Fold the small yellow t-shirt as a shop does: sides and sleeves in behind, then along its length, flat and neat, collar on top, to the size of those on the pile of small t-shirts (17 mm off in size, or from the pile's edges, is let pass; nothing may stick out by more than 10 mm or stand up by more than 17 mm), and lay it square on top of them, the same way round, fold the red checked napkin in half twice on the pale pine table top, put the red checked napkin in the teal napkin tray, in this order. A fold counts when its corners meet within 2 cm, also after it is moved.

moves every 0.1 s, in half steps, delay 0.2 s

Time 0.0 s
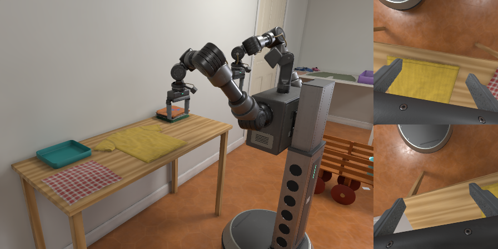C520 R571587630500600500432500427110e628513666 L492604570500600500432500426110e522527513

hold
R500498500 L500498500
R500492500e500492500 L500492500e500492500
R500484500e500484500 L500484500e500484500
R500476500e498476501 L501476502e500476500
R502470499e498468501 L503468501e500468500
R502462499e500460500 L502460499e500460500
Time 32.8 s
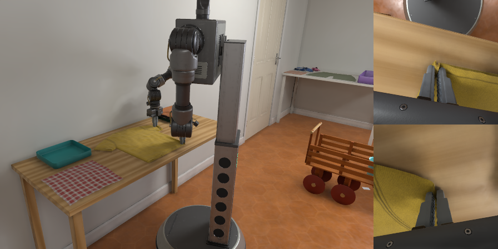C520 R450665688500600500563500578005e492570724 L498665620500600500437500422006e497607543

hold
hold
R499506498
hold
R499504498
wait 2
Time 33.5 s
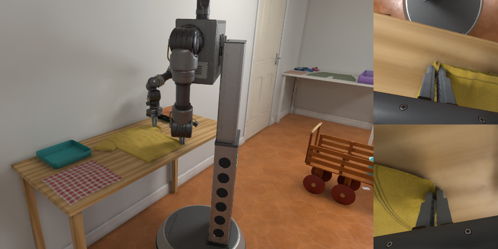C520 R449665687500600500563500578005e491570724 L498665620500600500437500422006e497607542

hold
hold
hold
hold
R499506498
hold
hold
R500504500
hold
hold
hold
R499506498
hold
hold
hold
R499504498
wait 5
R500506500
hold
hold
R500504500
hold
hold
hold
R500506500
hold
hold
hold
hold
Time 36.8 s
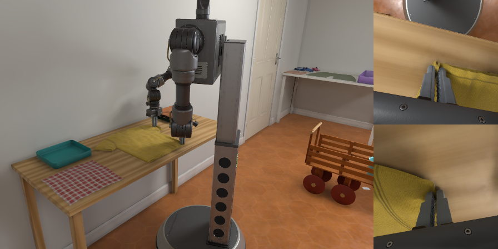C520 R449665687500600500563500578005e491570724 L498665620500600500437500422006e497607542

R500504500
hold
hold
hold
R500506500
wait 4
R500504500
hold
hold
hold
R500506500
hold
hold
R500500500 L498504497497498499500
R499496498
R499488498 L499500498
R499480498 L499498498500500500500
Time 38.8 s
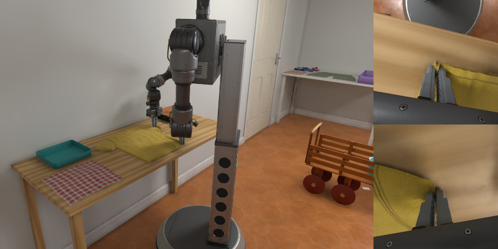C520 R449665687500600500563500578005e491570724 L498665620500600500438500422006e497607542

R498472497501500502500 L498494497502500499500
R496468493 L498490497
R492464490501500502500 L498488497
R489462488501500502500e480480504 L498488497502500499500
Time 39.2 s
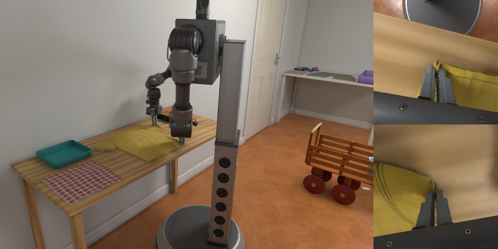C520 R449661687499600500563500578005e491568725 L497664619501600500438500422006e497607542

R487460484501500502500e468472504 L495488496
R486462483503500501500e462468501 L494488494502500499500
R483464477503500501500e459468496 L493490492502500499500
R482466476e457468492 L495490491
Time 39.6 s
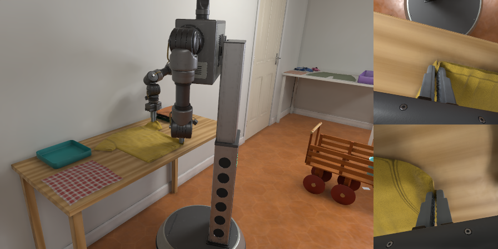C520 R447653684498600501563500578005e485563726 L497661619501600501438502422006e497608540

R479466475501500502500e456468490 L495490491501500497500
R477468471501500502500e454468487 L495490491
R476472470501500502500e451468482 L493492492502500499500
R475476468503500501500e448468476 L492492490502500499500
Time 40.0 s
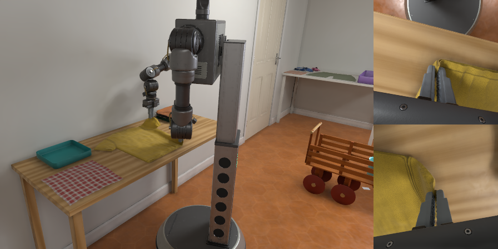C520 R443646679496600503563500578005e476556724 L495659617503600502438503422006e498608538

R473478464e448470472 L491492489
R471480464501500502500e451470470 L491494489502500499500
R471484464501500502500e452470467 L491496489502500499500
R470486462502500503500e452470463 L491494489502500499500
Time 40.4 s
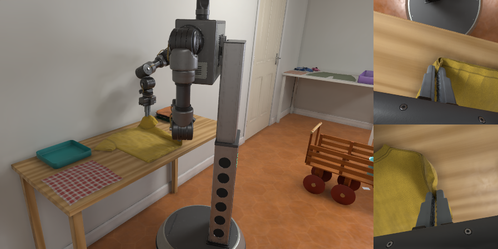C520 R437641673496600504563500578005e466550719 L494658615503600503438504422006e498608536

R469490460e453474460 L491496489502500499500
R469492460501500502500e459482459 L491498489
R469496460501500502500 L490498487502500499500
R470500462e467490457 L490498487
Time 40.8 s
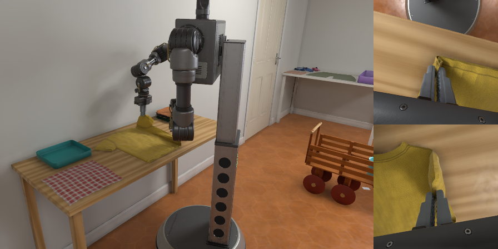C520 R431638665494600505563500578005e457545711 L492657613504600505438506422006e499608533

R469504460502500503500e464488451 L491500489502500499500
R470506462e468492451 L491500489
R471510461 L491502489501500497500
R471512464501500502500 L491504489
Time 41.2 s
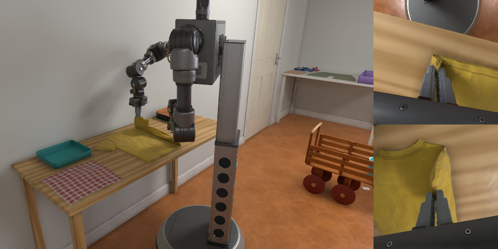C520 R425638657492600506563500578005e450543702 L490657610505600506438507422006e500608531

R472516465502500503500 L492504490502500499500
R473520467 L492504490
R475522468501500502500 L494506490502500499500
R475524468502500503500 L494506490
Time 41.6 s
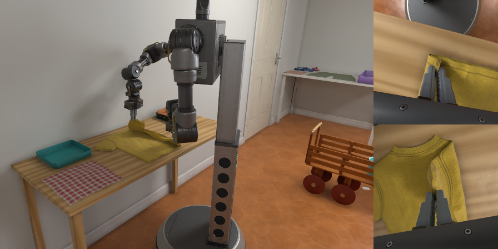C520 R419641649491599507563500578005e446545693 L488657608506600506438509422006e502608529

R477526471 L492506490502500499500
R481528474 L493506492502500499500
R484528479501500502500 L494506494502500499500
R486526483 L498506497502500499500
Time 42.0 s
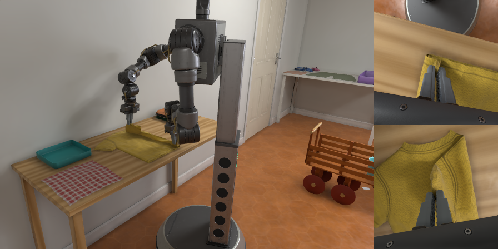C520 R414646643490599508563500578005e445549684 L487658606507599508438510422006e505608527

R490524487502500503500e504522477 L498506497502500499500
R492520490e504520482 L499506498
R494516494 L499504498
R495510496
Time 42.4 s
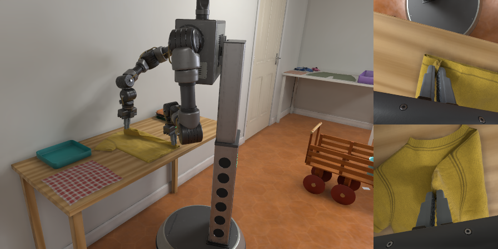C520 R411652640488599509563500578005e445553679 L486660605508599509438512422006e507608527

R499506498 L499502498
hold
hold
hold
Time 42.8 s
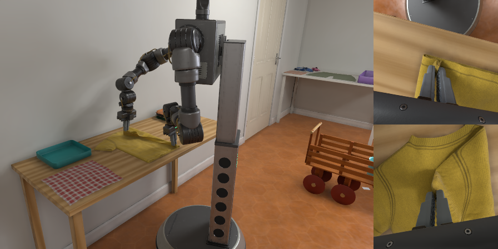C520 R411654639488599509563500578005e445554678 L486660605508599509438512422006e507608527

R501502502 L501500502502500499500
R501504502
R504508503 L502500503
R505510504 L502500503
R504512507 L503502505
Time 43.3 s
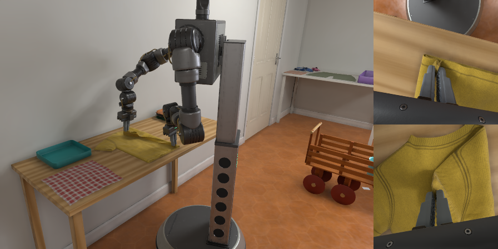C520 R411654639488599509563501578005e445554678 L486660605508599509438512422006e508607527

R504512507 L505502504502500499500
R506512506501498497500 L505502504
R506512506 L505500504502502499500
R506512506 L503500505
